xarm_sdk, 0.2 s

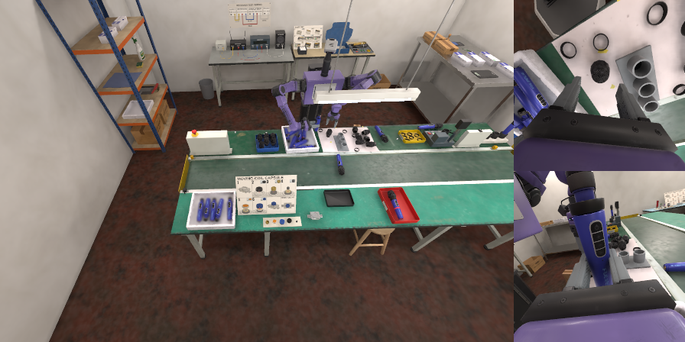R 380 -89 179, -4 100 0, 100 4 0, 36. L 350 52 138, -1 1 -100, 64 77 0, 65. Base. Camera 1939 -712 1481, -63 3 -77, 7 100 -2
right.set_servo_cartesian([380.3, -89.3, 179.4, -105.6, -89.8, 17.9])
right.set_gripper_position(323)
left.set_servo_cartesian([349.8, 52.4, 137.7, 180.0, -0.9, 140.1])
left.set_gripper_position(585)
base.move(0.0, 0.0, 0.0)

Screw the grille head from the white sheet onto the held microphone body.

right.set_servo_cartesian([379.9, -89.6, 179.9, -95.6, -89.8, 7.9])
right.set_gripper_position(2)
left.set_servo_cartesian([349.4, 55.7, 125.6, 180.3, -0.3, 140.0])
left.set_gripper_position(587)
